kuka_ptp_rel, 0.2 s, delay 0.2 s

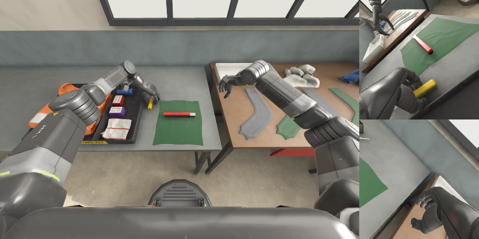R joints 64 45 -59 87 55 -64 24, 602 -247 92, 0 0 -100, 97 23 0, 36, tips 15 21 124, 21 72 125, 4 72 125, -13 73 122, -28 75 110. L joints 77 20 -79 34 108 -77 -85, 604 178 17, 0 11 -99, 6 99 11, 34, tips 15 -22 125, 21 -71 125, 4 -71 125, -13 -71 122, -28 -74 109. Torso joints 280. Base. Head 0 52. Camera 93 -1 560, 57 0 -82, 0 -100 0

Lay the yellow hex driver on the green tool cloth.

R: GRIP(35.6)
L: GRIP(23.5)
L: SET_thumb({thumb_x 0.0, thumb_y -3.0, thumb_z 0.0})
L: SET_index({index_x 0.0, index_y 2.9, index_z 0.0})
L: SET_middle({middle_x 0.0, middle_y 3.0, middle_z 0.0})
L: SET_ring({ring_x 0.0, ring_y 3.0, ring_z 0.0})
L: SET_little({little_x 0.0, little_y 3.0, little_z 0.0})
